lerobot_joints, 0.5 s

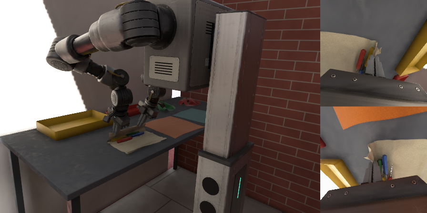R joints 76 14 -120 120 -63 -53 100, 409 -95 55, 40 14 -91, -92 0 -40, 2. L joints 77 9 -122 118 -62 -52 103, 408 72 54, 40 -15 -91, 92 0 40, 2. Torso joints 805. Base. Camera -392 718 448, 62 -75 -25, -76 -64 4
{"right_j1.pos": 76.3, "right_j2.pos": 13.7, "right_j3.pos": -120.3, "right_j4.pos": 120.2, "right_j5.pos": -62.7, "right_j6.pos": -52.9, "right_j7.pos": 99.9, "right_grip.pos": 2, "left_j1.pos": 77.4, "left_j2.pos": 9.0, "left_j3.pos": -121.9, "left_j4.pos": 118.2, "left_j5.pos": -62.2, "left_j6.pos": -51.6, "left_j7.pos": 103.0, "left_grip.pos": 2, "t1.pos": 804.7, "forward.pos": 0.0, "left.pos": 0.0, "turn_left.pos": 0.0}

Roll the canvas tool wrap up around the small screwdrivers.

{"right_j1.pos": 73.4, "right_j2.pos": 10.9, "right_j3.pos": -123.1, "right_j4.pos": 122.2, "right_j5.pos": -67.2, "right_j6.pos": -61.8, "right_j7.pos": 107.6, "right_grip.pos": 0, "left_j1.pos": 74.7, "left_j2.pos": 6.5, "left_j3.pos": -124.4, "left_j4.pos": 120.0, "left_j5.pos": -65.9, "left_j6.pos": -59.2, "left_j7.pos": 109.4, "left_grip.pos": 0, "t1.pos": 804.8, "forward.pos": 0.0, "left.pos": 0.0, "turn_left.pos": 0.0}
